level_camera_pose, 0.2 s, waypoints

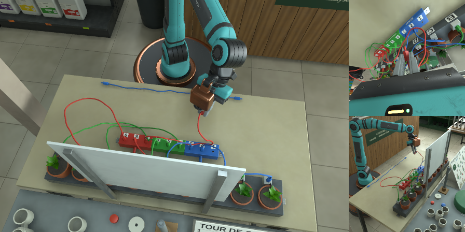R 86 800 461, -29 87 -39, 80 0 -60, 13. Camera 1023, -2 87 48, 100 2 0
R521700365471587461580500440013

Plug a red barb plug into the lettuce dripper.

R515699346464570438587500450000
